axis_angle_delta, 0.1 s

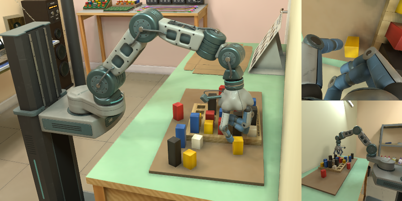R 689 -95 935, 12 -7 -99, 51 86 0, 55, tips 0 -37 157, -16 0 128, 0 37 157, 22 0 96. Base. Camera 803 -1115 1536, -34 84 -42, 94 35 -7

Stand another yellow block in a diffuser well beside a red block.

position: 0.0 0.0 -1.5; rotation: 0.02 -0.94 0.35 0.1; gripper: 5.5; thumb: 0.0 0.0 0.0; index: -0.3 0.0 -0.3; middle: 0.0 0.0 0.0; ring: 0.1 0.0 0.2
base: 0.0 0.0 0.0
